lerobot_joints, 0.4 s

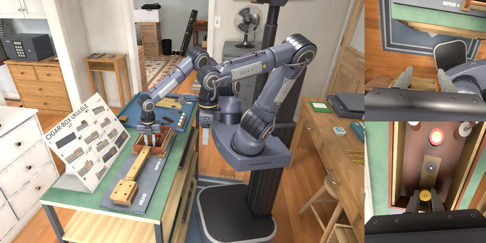R joints -44 63 -30 72 11 58 115, 515 52 909, 0 0 -100, -100 8 0, 24. L joints 35 -11 26 108 -16 79 -24, 301 330 1116, 0 0 -100, -30 -96 0, 58. Torso joints 521. Base. Camera 480 1031 1606, -11 -85 -51, -99 14 -2
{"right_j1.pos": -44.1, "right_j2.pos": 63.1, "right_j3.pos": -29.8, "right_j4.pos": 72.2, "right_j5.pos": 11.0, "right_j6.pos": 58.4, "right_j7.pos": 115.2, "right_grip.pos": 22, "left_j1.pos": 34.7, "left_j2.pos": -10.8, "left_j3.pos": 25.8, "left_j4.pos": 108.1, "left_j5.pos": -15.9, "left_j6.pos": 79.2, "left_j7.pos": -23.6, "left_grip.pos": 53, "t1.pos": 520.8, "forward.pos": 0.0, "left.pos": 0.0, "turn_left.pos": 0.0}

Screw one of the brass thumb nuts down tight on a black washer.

{"right_j1.pos": -44.2, "right_j2.pos": 63.1, "right_j3.pos": -29.9, "right_j4.pos": 72.5, "right_j5.pos": 11.0, "right_j6.pos": 58.2, "right_j7.pos": 115.6, "right_grip.pos": 31, "left_j1.pos": 34.7, "left_j2.pos": -10.8, "left_j3.pos": 25.8, "left_j4.pos": 108.1, "left_j5.pos": -15.9, "left_j6.pos": 79.2, "left_j7.pos": -23.6, "left_grip.pos": 53, "t1.pos": 520.8, "forward.pos": 0.0, "left.pos": -0.1, "turn_left.pos": 0.0}
